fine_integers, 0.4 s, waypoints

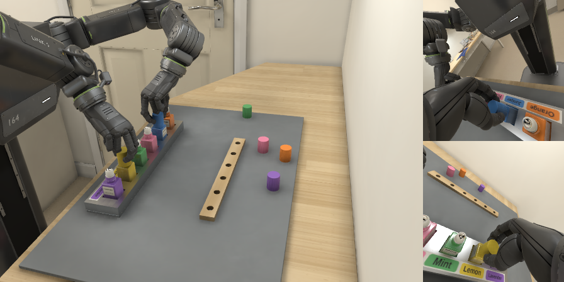R 418 -92 94, -2 1 -100, 96 -29 -2, 19, tips 12 23 104, 21 55 105, 5 54 105, -8 35 48, -18 34 44. L 419 89 94, 1 1 -100, 58 82 1, 19, tips 14 -22 104, 20 -53 105, 5 -55 105, -8 -35 47, -18 -35 43. Base. Camera 786 -661 499, -25 83 -51, 96 27 -3
41775,-9179,9420,-25138,-18562,154,1912,1200,2299,10409,2080,5518,10517,462,5423,10534,-822,3486,4763,-1797,3370,4373,41929,8909,9389,9505,29883,206,1921,1377,-2236,10415,1970,-5333,10547,478,-5502,10518,-831,-3544,4715,-1826,-3490,4309,0,0,0

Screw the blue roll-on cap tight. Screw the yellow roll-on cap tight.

41823,-9222,9438,-23156,-21171,64,2407,1204,2128,10430,2096,5822,10535,460,5713,10550,-822,3381,4817,-1731,3266,4526,41829,8842,9411,6247,30764,-8,2386,1396,-1955,10427,2022,-5573,10543,475,-5672,10524,-831,-3440,4715,-1824,-3385,4310,3,3,1
